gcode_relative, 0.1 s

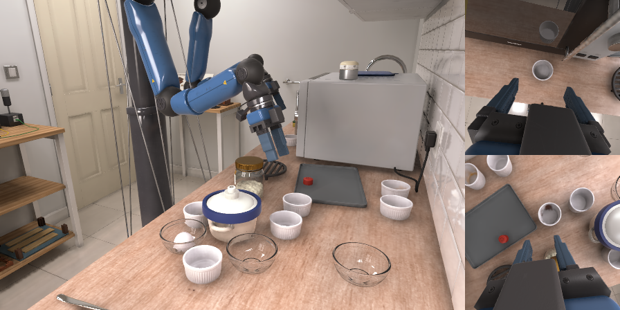R 584 -311 133, 40 -9 -91, -21 -98 1, 46. L 404 235 150, 50 0 -86, 0 -100 0, 94. Base. Camera 833 -1075 391, -43 85 -31, 90 44 -2

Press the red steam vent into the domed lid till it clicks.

T1 G91 G1 X5.6 Y25.4 Z-5.6 A0.0 B-0.1 C2.1 S46.3
T2 G91 G1 X0.0 Y0.0 Z0.0 A0.0 B0.0 C0.0 S94.0
